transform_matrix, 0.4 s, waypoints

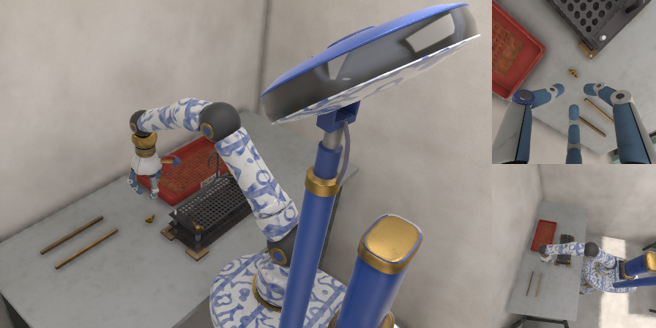R 581 9 142, -1 0 -100, -22 98 0, 36, tips 0 -26 146, 22 13 147, -23 13 147. Base. Camera -316 699 1130, 48 -63 -61, -76 -64 7
matrix: -0.975 -0.221 -0.006 0.581 -0.221 0.975 -0.004 0.009 0.007 -0.002 -1.000 0.142; gripper: 0.036; thumb: 0.000 -0.026 0.146; index: 0.022 0.013 0.147; middle: -0.023 0.013 0.147
base: 0.000 0.000 0.000

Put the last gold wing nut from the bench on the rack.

matrix: -0.877 -0.480 0.000 0.587 -0.480 0.877 0.003 0.010 -0.002 0.003 -1.000 0.040; index: 0.021 0.012 0.146; middle: -0.022 0.013 0.147
